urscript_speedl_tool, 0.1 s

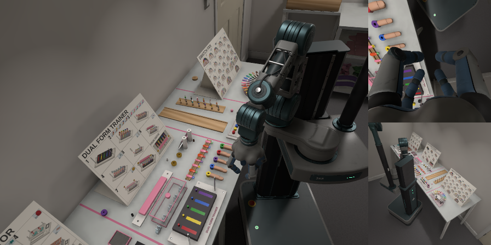R 155 778 558, 1 100 0, 12 0 -99, 40, tips 0 -29 157, 30 0 158, 0 29 158, -29 0 158. Base. Camera 1721, -7 68 73, 99 10 0

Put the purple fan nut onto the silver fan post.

speedl(in_tool([0.000, 0.000, 0.000, 0.00, 0.00, 0.00]), a=5)
rq_move(191)
set_thumb([0.000, 0.000, 0.000])
set_index([0.000, 0.000, 0.000])
set_middle([0.000, 0.000, 0.000])
set_ring([0.000, 0.000, 0.000])
set_base([0.031, 0.000, 0.06])
